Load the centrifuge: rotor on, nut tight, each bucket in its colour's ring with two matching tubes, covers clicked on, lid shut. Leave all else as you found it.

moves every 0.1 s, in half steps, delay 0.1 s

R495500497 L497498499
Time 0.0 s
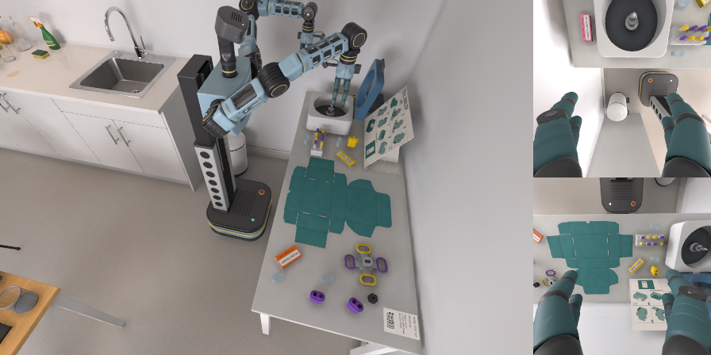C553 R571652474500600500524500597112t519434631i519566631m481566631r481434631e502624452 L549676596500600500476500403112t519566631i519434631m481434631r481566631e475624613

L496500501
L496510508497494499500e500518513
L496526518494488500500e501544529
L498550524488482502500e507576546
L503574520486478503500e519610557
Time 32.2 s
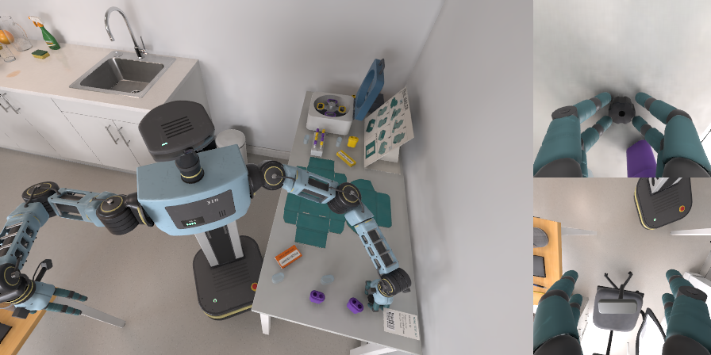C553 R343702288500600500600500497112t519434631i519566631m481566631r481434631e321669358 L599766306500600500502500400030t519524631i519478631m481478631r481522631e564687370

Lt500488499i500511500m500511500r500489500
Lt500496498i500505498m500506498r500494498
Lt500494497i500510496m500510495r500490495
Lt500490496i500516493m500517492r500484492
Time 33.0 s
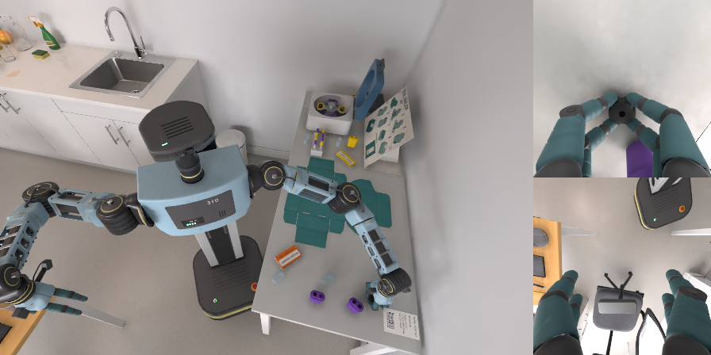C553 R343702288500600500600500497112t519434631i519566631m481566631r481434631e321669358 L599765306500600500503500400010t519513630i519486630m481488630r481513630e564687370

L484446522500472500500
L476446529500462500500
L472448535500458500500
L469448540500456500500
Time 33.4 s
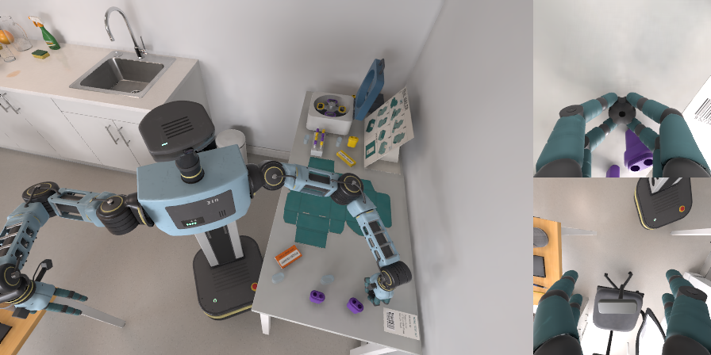C553 R343702288500600500600500497112t519434631i519566631m481566631r481434631e321669358 L596756310500600500518499402010t519513630i519486630m481488630r481513630e566682376

L470450542501454502500
L468452543501454502500
L466452543499454503500
L464454544499454503500
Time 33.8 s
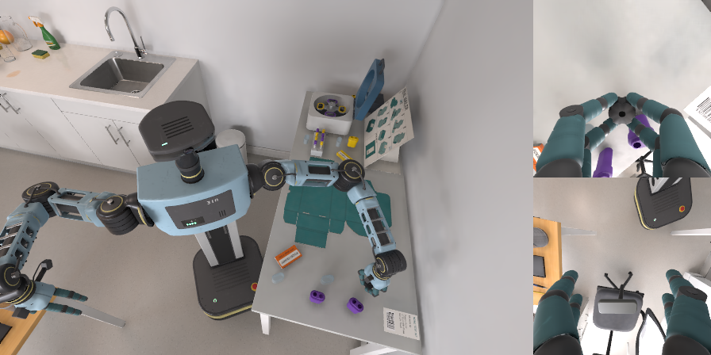C553 R343702288500600500600500497112t519434631i519566631m481566631r481434631e321669358 L591748316501600499543499410010t519513630i519486630m481488630r481513630e567675386

L465454546501454502500
L466454543501454502500
L466454543501454502500
L466454543501454502500
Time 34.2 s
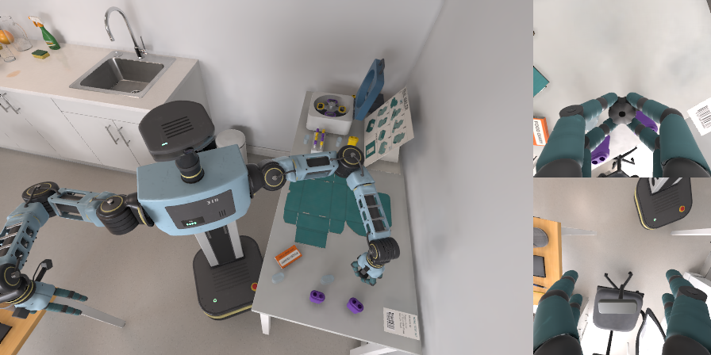C553 R343702288500600500600500497112t519434631i519566631m481566631r481434631e321669358 L585740323501600499565499424010t519513630i519486630m481488630r481513630e566666394

L466454543501454502500
L468456543501454502500
L471460539501458502500
L475466532501466502500
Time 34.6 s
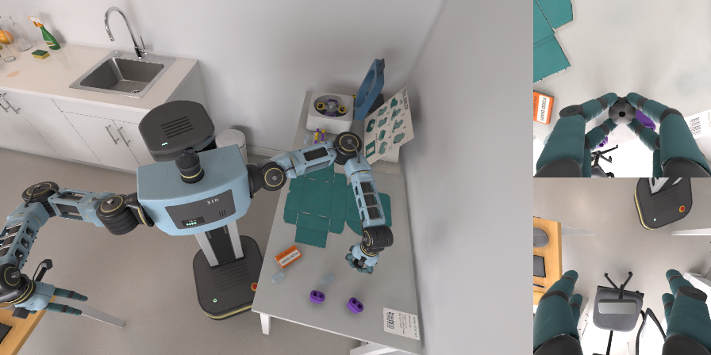C553 R343702288500600500600500497112t519434631i519566631m481566631r481434631e321669358 L580733330501600499583499444010t519513630i519486630m481488630r481513630e564657401

L483474525500476500500
L488484515500484500500
hold
L499498503
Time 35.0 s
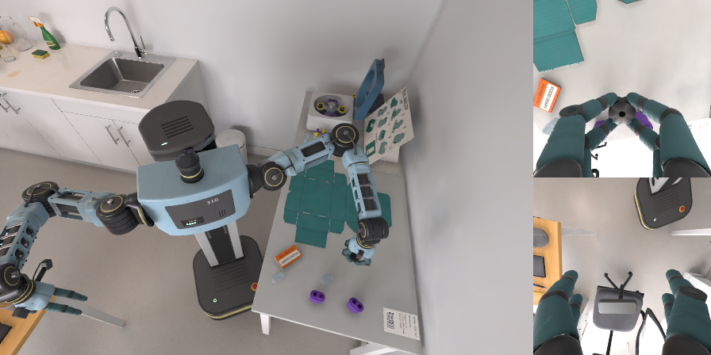C553 R343702288500600500600500497112t519434631i519566631m481566631r481434631e321669358 L577729334501600499590499456010t519513630i519486630m481488630r481513630e561651405

L500500500501500502500
hold
hold
hold
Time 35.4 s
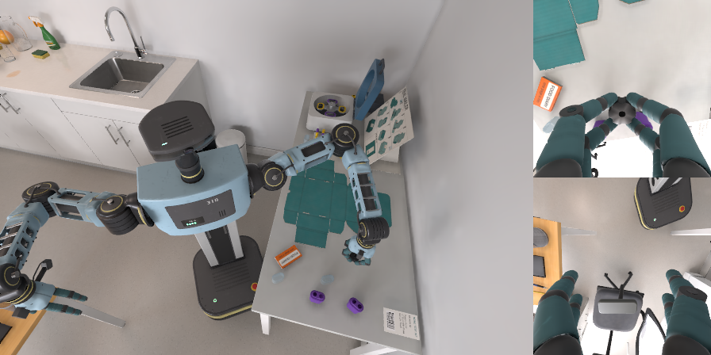C553 R343702288500600500600500497112t519434631i519566631m481566631r481434631e321669358 L577729334500600499590499456010t519513630i519486630m481488630r481513630e561651405

B498502502
B494506508
B488513516
L503500508 B481519525
